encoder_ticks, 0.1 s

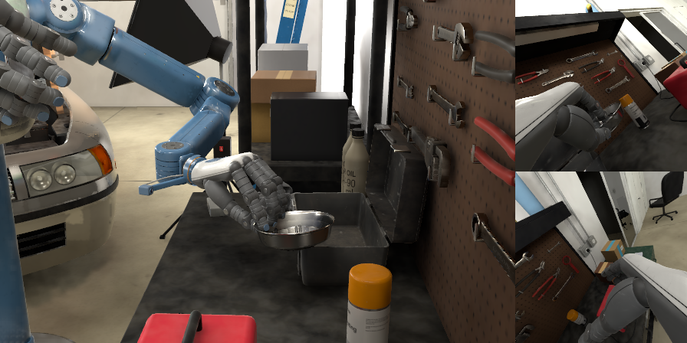R joints 57 26 -29 113 38 -86 102, 823 -66 504, 36 78 -51, 86 -49 -15, 136, tips 21 -16 175, 30 148 177, 6 149 178, -18 150 173, -40 147 146. L joints 29 56 -56 119 145 63 -88, 774 323 161, 75 13 -65, -64 -10 -76, 0, tips 23 -51 176, 35 -72 178, 6 -71 176, -17 -78 172, -39 -73 155. Torso joints 392. Camera 1545 -371 596, -71 63 -31, 66 75 -1
2700,2345,1720,3332,2477,1066,3208,136,21,-16,175,30,148,177,6,149,178,-18,150,173,-40,147,146,2374,2690,1411,3399,3703,2764,1048,0,23,-51,176,35,-72,178,6,-71,176,-17,-78,172,-39,-73,155,392

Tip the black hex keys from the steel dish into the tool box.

2699,2345,1720,3332,2477,1066,3208,136,21,-15,175,30,148,177,6,149,178,-18,150,173,-40,147,146,2361,2661,1439,3408,3702,2882,1055,0,24,-86,161,28,-52,169,7,-65,173,-17,-74,170,-39,-74,155,392
